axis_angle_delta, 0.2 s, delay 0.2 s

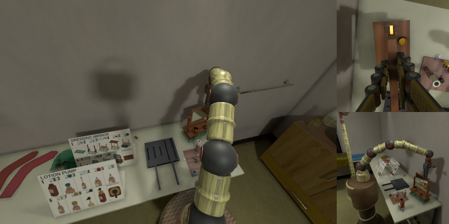R 547 -563 337, -1 0 -100, -99 11 1, 13. Base. Head -33 43. Camera 48 138 1016, 61 -40 -69, -55 -84 0

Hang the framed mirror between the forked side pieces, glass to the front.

position: 0.0 0.0 -1.0; rotation: 0.98 -0.17 -0.09 0.2; gripper: 0.0
base: 0.0 0.0 0.0
